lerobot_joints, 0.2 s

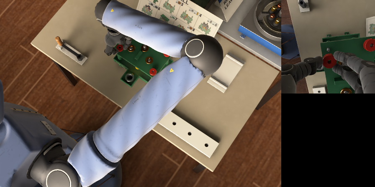R joints 113 18 -116 118 -64 11 -161, 619 15 1007, -1 1 -100, 98 -19 -1, 20, tips 0 -22 175, 15 21 178, -15 20 178. Torso joints 739. Base. Camera 196 -504 2509, 19 20 -96, 59 -81 -5
{"j1.pos": 113.0, "j2.pos": 17.9, "j3.pos": -115.7, "j4.pos": 118.2, "j5.pos": -63.6, "j6.pos": 11.2, "j7.pos": -161.1, "grip.pos": 13, "thumb_x.pos": 0.0, "thumb_y.pos": -22.2, "thumb_z.pos": 175.4, "index_x.pos": 15.2, "index_y.pos": 21.1, "index_z.pos": 177.5, "middle_x.pos": -15.2, "middle_y.pos": 20.2, "middle_z.pos": 177.6, "t1.pos": 738.7, "forward.pos": 0.0, "left.pos": 0.0, "turn_left.pos": 0.0}

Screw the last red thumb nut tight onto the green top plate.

{"j1.pos": 112.3, "j2.pos": 16.3, "j3.pos": -115.4, "j4.pos": 117.1, "j5.pos": -63.6, "j6.pos": 10.9, "j7.pos": -160.5, "grip.pos": 4, "thumb_x.pos": 0.0, "thumb_y.pos": -6.1, "thumb_z.pos": 169.2, "index_x.pos": 15.2, "index_y.pos": 7.6, "index_z.pos": 173.1, "middle_x.pos": -15.2, "middle_y.pos": 6.7, "middle_z.pos": 173.1, "t1.pos": 738.7, "forward.pos": 0.1, "left.pos": 0.0, "turn_left.pos": 0.0}
